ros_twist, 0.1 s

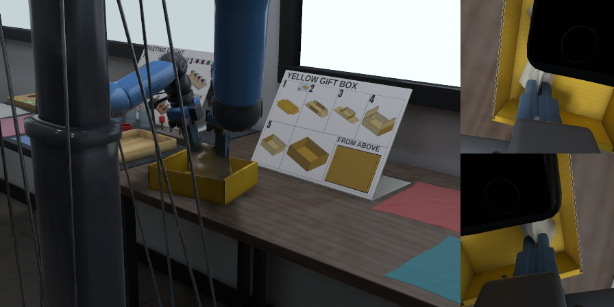R 421 155 101, 15 20 -97, 95 23 20, 3. L 401 241 99, 22 -11 -97, -95 -23 -19, 4. Base. Camera -687 -894 553, 70 65 -29, 68 -73 1

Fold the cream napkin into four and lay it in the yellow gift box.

right_twist: {linear: {x: -0.069, y: -0.014, z: -0.069}, angular: {x: 0.00, y: 0.00, z: 0.00}}
right_gripper: {position: 0.005}
left_twist: {linear: {x: -0.070, y: -0.026, z: -0.070}, angular: {x: 0.00, y: 0.00, z: 0.00}}
left_gripper: {position: 0.005}
cmd_vel: {linear: {x: 0.000, y: 0.000}, angular: {z: 0.00}}
